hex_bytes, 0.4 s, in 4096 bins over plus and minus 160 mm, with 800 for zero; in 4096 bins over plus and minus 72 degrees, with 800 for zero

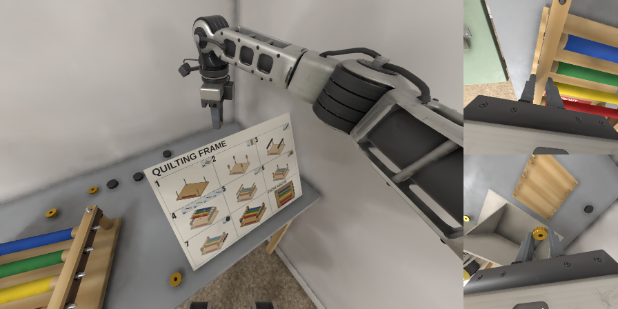R -40 272 410, 0 100 0, 16 0 99, 28. L -615 387 12, 0 100 1, 97 0 25, 21. Base. Head 0 45. Camera 521, 0 71 71, 100 0 0

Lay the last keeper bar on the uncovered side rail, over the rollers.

800800800800800800FFF8057EB8C5800800800FF1800800800800800
